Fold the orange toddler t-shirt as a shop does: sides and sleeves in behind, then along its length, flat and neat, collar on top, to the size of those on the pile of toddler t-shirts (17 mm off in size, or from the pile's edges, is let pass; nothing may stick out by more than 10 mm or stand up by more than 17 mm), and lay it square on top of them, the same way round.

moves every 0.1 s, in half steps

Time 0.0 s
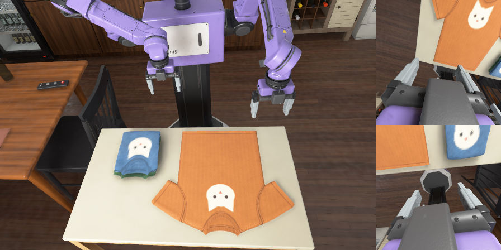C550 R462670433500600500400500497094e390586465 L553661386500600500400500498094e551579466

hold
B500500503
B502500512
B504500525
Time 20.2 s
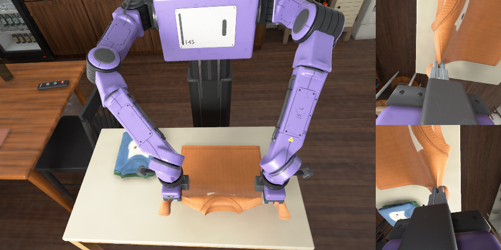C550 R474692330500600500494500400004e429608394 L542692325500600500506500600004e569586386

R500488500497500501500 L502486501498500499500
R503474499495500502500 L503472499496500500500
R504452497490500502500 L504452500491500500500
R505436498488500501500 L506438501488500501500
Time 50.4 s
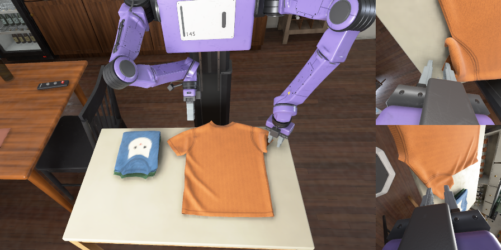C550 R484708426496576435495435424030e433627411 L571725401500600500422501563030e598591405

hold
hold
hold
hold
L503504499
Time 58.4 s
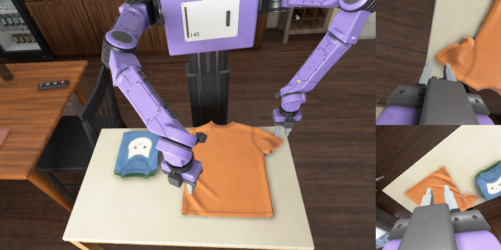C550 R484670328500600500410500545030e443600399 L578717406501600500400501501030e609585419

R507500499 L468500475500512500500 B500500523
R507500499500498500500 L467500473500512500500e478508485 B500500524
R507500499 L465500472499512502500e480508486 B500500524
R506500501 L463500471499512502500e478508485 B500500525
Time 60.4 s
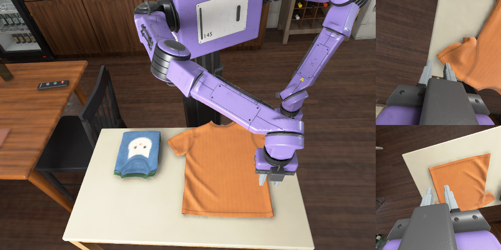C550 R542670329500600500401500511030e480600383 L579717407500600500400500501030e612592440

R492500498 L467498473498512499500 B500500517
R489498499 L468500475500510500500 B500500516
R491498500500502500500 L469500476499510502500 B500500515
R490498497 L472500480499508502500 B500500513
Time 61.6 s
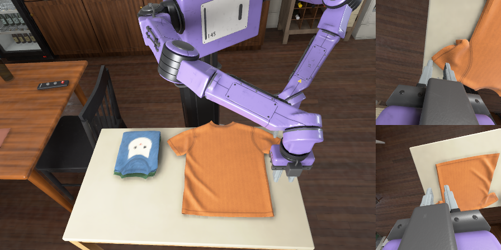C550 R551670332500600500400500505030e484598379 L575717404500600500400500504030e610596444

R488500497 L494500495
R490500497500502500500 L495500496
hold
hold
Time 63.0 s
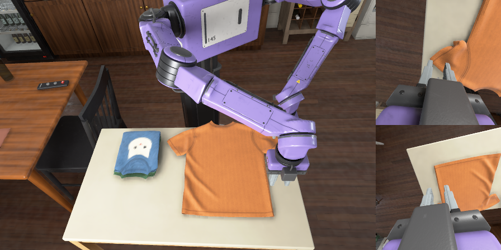C550 R550675331500600500400500506030e482603379 L574717403500600499400501506030e609597444

R500550500e500550500 L500498500e510514516
R500554500e500554500 Le509516518
R500558500e500558500 Le509518518
R499560502e500558500 Le508520520
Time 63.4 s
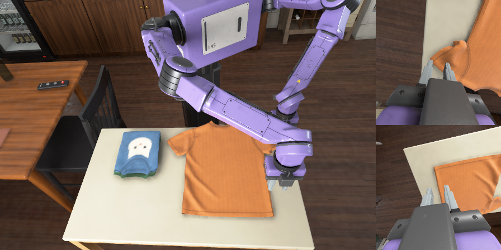C550 R550683331500600500400500506030e483611379 L574717404500600499400501506030e611600447

R499562502e500560500 Le509522522
R499560502e500562500 Le509524522
R500558500e500562500 Le508526524
R500556500e500560500 Le508526524
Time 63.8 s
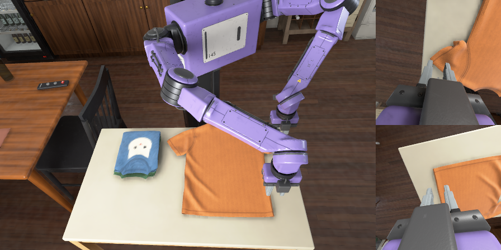C550 R550693331500600500400500506030e482620379 L574717404500600499400500506030e612603450

R500552500e500554500 Le507524521
R500548500e500550500 Le506522519
R500542500e500542500 L500502500e506520516
R500536500e500538500 Le503518512
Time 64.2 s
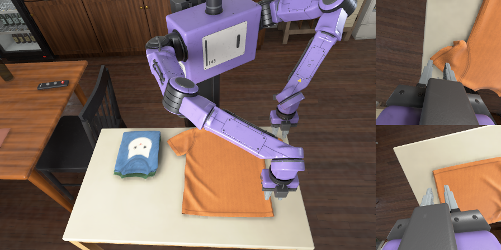C550 R550700331500600500400500506030e482628379 L574717403500600499400500506030e613606454

R500530500e500530500
R500522500e500522500 L499502502
hold
hold
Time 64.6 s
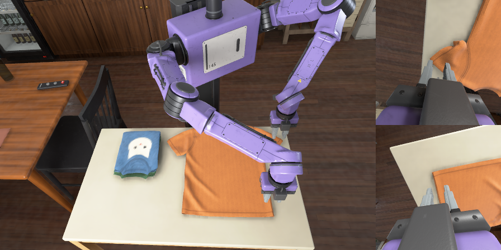C550 R550704331500600500400500506030e482632379 L574717403500600499400501506030e614608455

hold
hold
R499510497 L500502500
R500520496 L500506500
R497534492 L501510498
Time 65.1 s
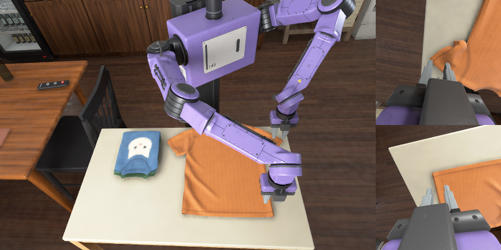C550 R549706331500600500400500506030e483633379 L574717404500600499400501506030e614609455

R498544490 L501514498
R496552489 L499518497502500501500
R496558489 L499522497
R497562492 L499526497
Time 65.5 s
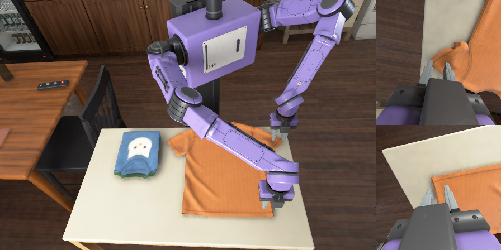C550 R549713329500600500400500506030e485637379 L574720403500600500400500506030e613610454

R498564495 L501528498
R498562495 L500530500
R499558497 L500530500
R501548498 L499528502
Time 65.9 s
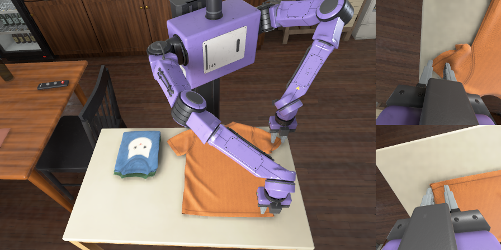C550 R549723328500600500400500506030e487642380 L574725403500600500400500506030e613612452

R500540500 L500524500
R500526500 L500516500
hold
hold
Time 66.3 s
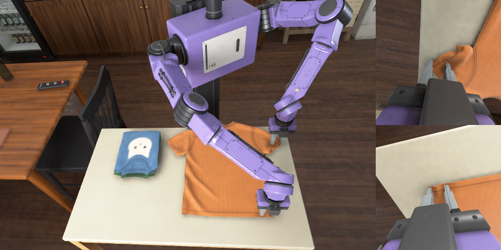C550 R549727328500600500400500506030e489645380 L574726403500600500400500506030e612614451

hold
R500506500502500501490 L500506500500500500490
R500506500502500501490 L500506500500500500490
R500506500502500501490 L500506500500500500492
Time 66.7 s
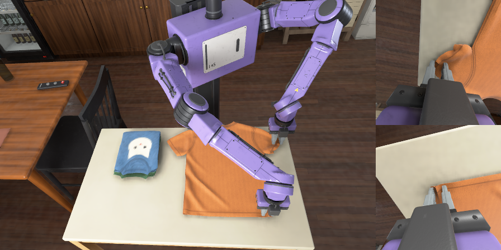C550 R549727328500600500400500506020e489645381 L574726403500600500400500506014e612614451

R500506500500500500495
hold
hold
hold
hold
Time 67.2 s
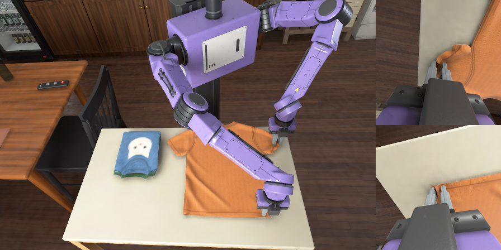C550 R549727328500600499400500506015e489645380 L574726403500600500400500506014e612614451

hold
hold
R502506501502498501492 L502506501502500501493
R502506501502498501492 L502506501502500501493e506510501
R502506501500500500495 L502506501502500501495
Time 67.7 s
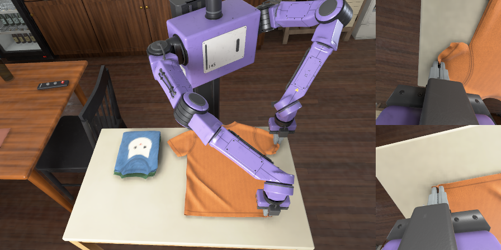C550 R549727328500600500400500506002e489645381 L574726403500600500400500506003e612614451

R500506500501500498500 L500506500
R500506500
hold
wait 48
R500502500 L500496500
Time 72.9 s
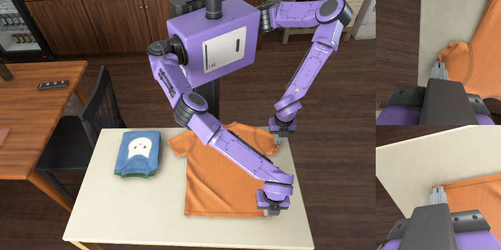C550 R549727328500600500400500506002e488645380 L574726403500600500400500506002e613615451

R498498499 L497486501
R497492501e489500495 L491470500
R496486500 L487456500
R493480501 L479444501
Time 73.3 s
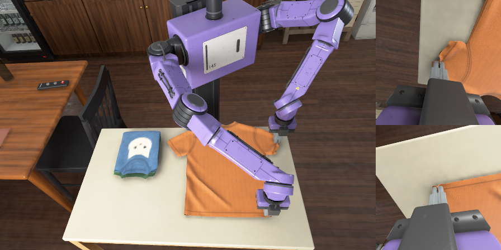C550 R549726328500600500400500506002e487645380 L573723403500600500400500506002e612612452

R491476500 L474440503
R490476502 L468438502e489466513
R488478501 L464440500e488468510
R486480502 L459442502e485470508
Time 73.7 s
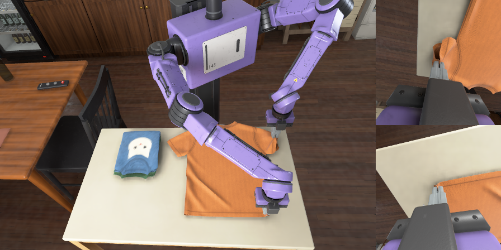C550 R547722328500600500400500506002e484642379 L569714403500600500400500506002e611607454

R486480502 L455444500e479470506
R484482501 L452448503e476472504
R484482501 L450450502e475474501
R484482501 L447452503e473476500
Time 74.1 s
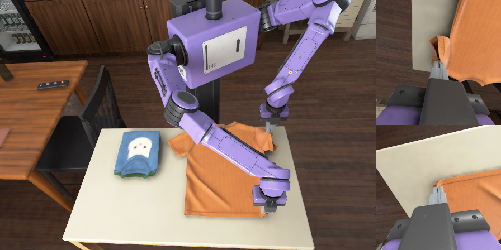C550 R545719329500600500400500506002e481640378 L562706404500600500400500506002e608602455

R482484500 L445454502e470476499
R481486502 L443458503e469478496
R479486501 L441462502e465480494
R479486501 L437464502e464482491
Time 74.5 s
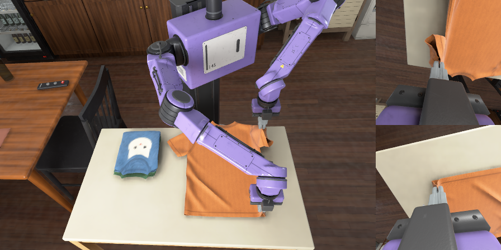C550 R542717329500600500400500506002e478637377 L554699404500600500400500506002e603599454

R479488501 L434468503e461484490
R479490501 L434474503e460488487
R479494501 L431484504e456492485
R478498500 L431498504e454500480
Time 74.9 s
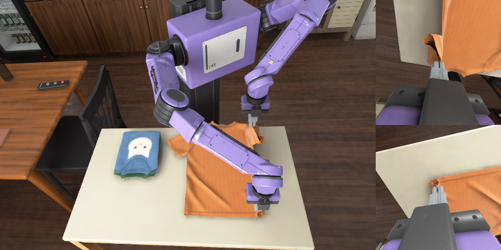C550 R539715329500600500400500506002e474636376 L544695404500600500400500506002e597596453

R478500500 L431508504e451504476
R478504500 L432518503e451508474
R478506500 L434524503e449512473
R479508501 L435530502e449516473
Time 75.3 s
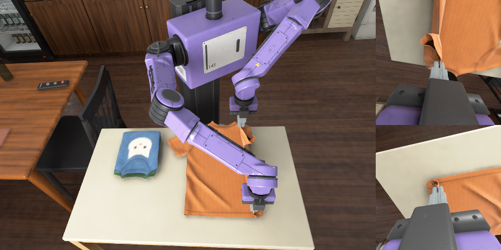C550 R536716329500600500400500506002e471635376 L533696405500600501400500506002e589597449

R481508502 L437534502e449520473
R481510502 L438538503e449522473
R481512502 L443542503e450524476
R481514502 L445546504e450526476
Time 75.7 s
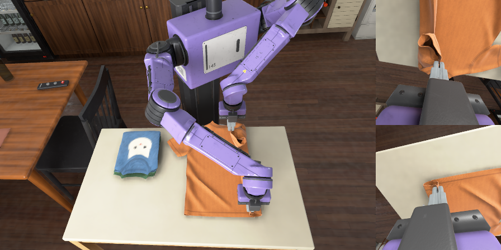C550 R533717329500600500400500506002e468635376 L524702405500600501400500506002e581601445

R482514500 L447548503e451530476
R484514501 L450550502e462540473
R486516502 L453554501e472552471
R488518501 L459556502e482560469
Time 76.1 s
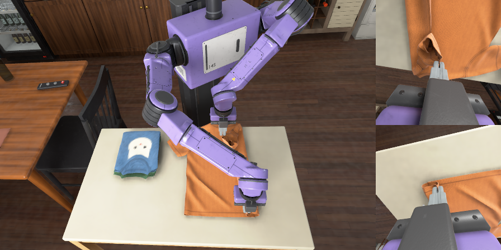C550 R530719329500600500400500506002e466636375 L516710405500600501400500506002e575606441

R488518501 L463558502e486566469
R489518499 L468558502e492568471
R491518500 L472556502e494566475
R493516501 L481550502e499562479
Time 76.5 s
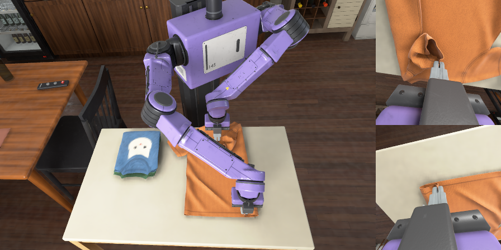C550 R528722329500600500400500506002e465637375 L511718406500600501400500506002e573616436

R496512500 L486540502e500546487
L493526501e500532491
L496514500
hold
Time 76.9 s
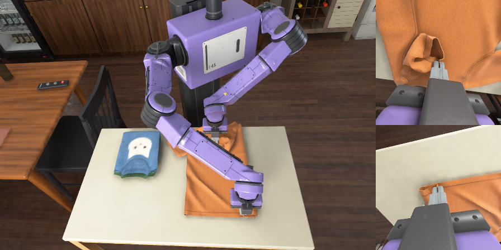C550 R528724329500600500400500506002e465637375 L509724406500600501400500506002e573622434

hold
hold
R490502502
R483502503
R481502502
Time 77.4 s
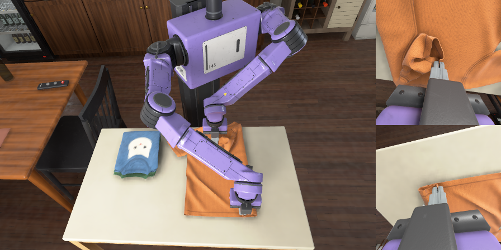C550 R527724329500600500400500506002e464637375 L509724406500600500400500506002e573623434

hold
hold
hold
hold
hold
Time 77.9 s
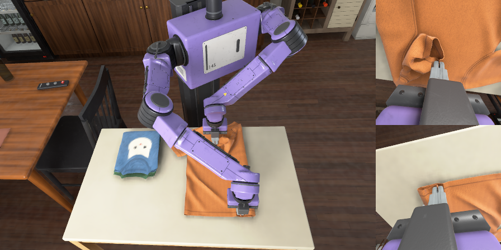C550 R525724329500600500400500506002e462637375 L509724406500600500400500506002e573623434

R500502500500500500528 L500502500500500500528
L500504500e506514496
R500504500
hold
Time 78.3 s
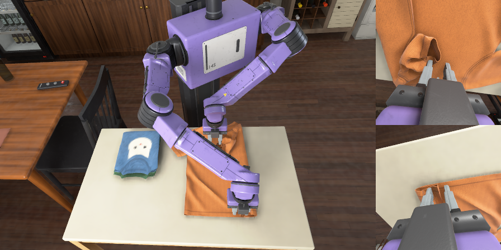C550 R525724329500600500400500506030e463637375 L509724406500600500400500506030e573624434

hold
hold
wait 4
R500502500 L498504499e501508498
R497504501 L496506500e502516496
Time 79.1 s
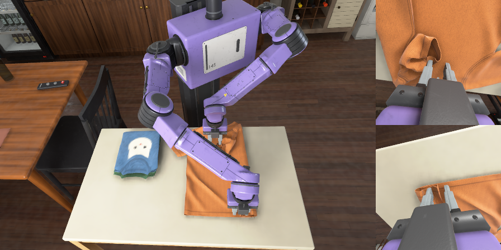C550 R525725329500600500400500506030e463637375 L509724406500600500400500506030e574624434

R496506500 L491508500e502520496
R491504500 L486506502e500524496
R487502500 L481504502e495524496
R481500502 L476502504e495526496
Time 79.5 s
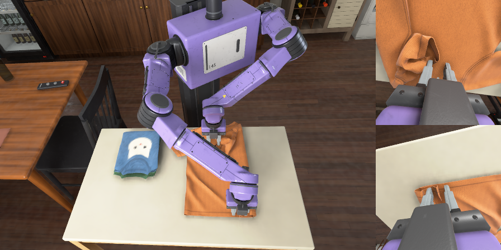C550 R524725329500600500400500506030e462638375 L507725406500600501400500506030e574628433

R479500503 L473500505e491524496
R477500502 L471500506e487524496
R478500500 L471500506e488524497
R478500500 L471500506e484524497
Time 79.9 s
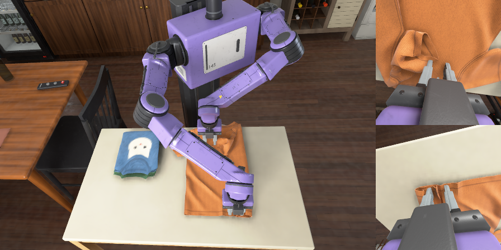C550 R521725330500600500400500506030e459637375 L503726406500600501400500506030e572631433

R478500500 L471500506e486522497
R478500500 L471500506e486526497
R479500501 L473500505e486524497
R481500502 L474498503e492530498
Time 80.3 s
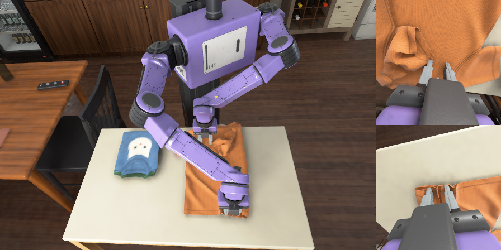C550 R518725330500600500400500506030e456636376 L498726407500600501400500506030e570635432

R484500501 L479500503e492528498
R488500501 L483500503e498528499
R493500501 Le498522499
hold
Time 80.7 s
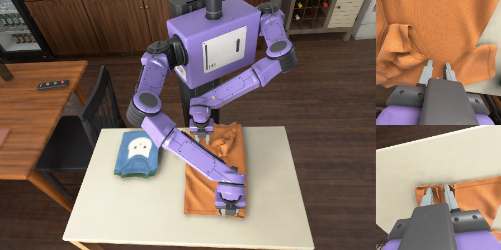C550 R515725330500600500400500506030e454636376 L495725408500600501400500506030e569639432

hold
hold
hold
R506500501 L500494500
R512500499 L500488500e505504498
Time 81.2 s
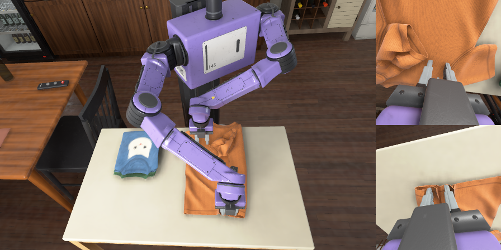C550 R515725330500600500400500506030e454636376 L495725408500600500400500506030e570640432

R521500499 L500480500e510504498
R527500500 L502476501e511508501
R531500500 L504472500e513500500
R530500499 L507468499e515490501
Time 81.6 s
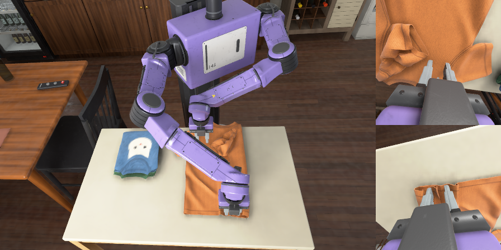C550 R519725330500600500400500506030e457637375 L495722408500600500400500506030e571640432

R527500500 L510466498e513488500
R527500500 L512466497
R522500500 L513468495
R521500499 L517470493
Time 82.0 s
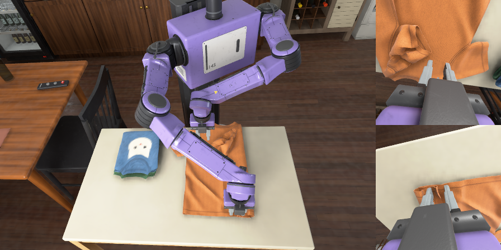C550 R523725329500600500400500506030e461637375 L497717407500600500400500506030e574638432

R516500499 L514474494
L513480495
hold
L505494498
